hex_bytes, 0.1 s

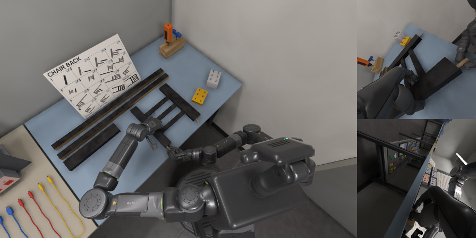R 13 916 247, -68 34 65, -70 0 -72, 0, tips 15 38 124, 16 57 125, 7 45 63, -10 43 56, -22 41 51. L -77 913 355, -12 98 13, -71 0 -71, 41, tips 15 -17 124, 24 -74 125, 7 -74 125, -10 -43 56, -22 -41 51. Base. Camera 930, 6 90 43, 100 -7 0

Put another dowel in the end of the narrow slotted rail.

800800800800800800FC88017E18037FF81580380080080080080080080080080080080080080080080089B7FF8208038017F18018017F2802800800800800800800800800800
